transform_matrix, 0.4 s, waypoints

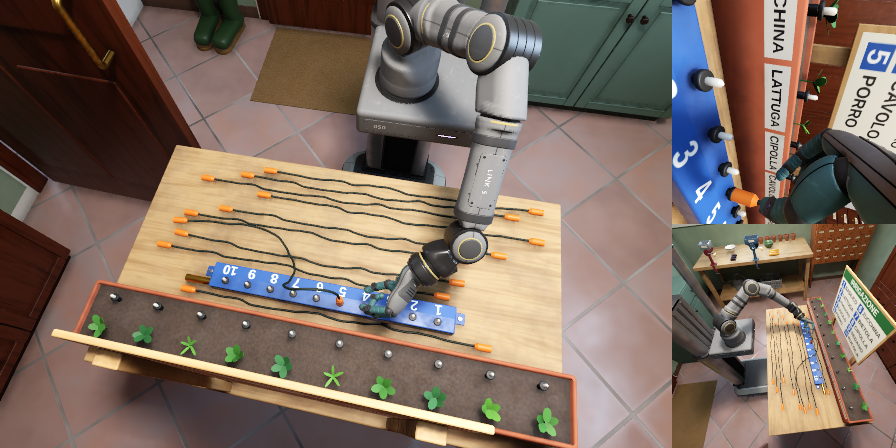R 589 -1 93, -3 -79 -62, 99 -11 9, 12, tips 13 22 104, 13 57 105, 6 37 62. Base. Camera 795 17 892, -40 -12 -91, -20 98 -4
matrix: 0.141 0.990 -0.027 0.589 0.609 -0.108 -0.785 -0.001 -0.780 0.094 -0.618 0.093; gripper: 0.012; thumb: 0.013 0.022 0.104; index: 0.013 0.057 0.105; middle: 0.006 0.037 0.062
base: 0.000 0.000 0.000

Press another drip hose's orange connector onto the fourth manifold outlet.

matrix: 0.096 0.995 0.003 0.554 0.897 -0.085 -0.434 0.070 -0.432 0.044 -0.901 0.159; index: 0.013 0.057 0.106
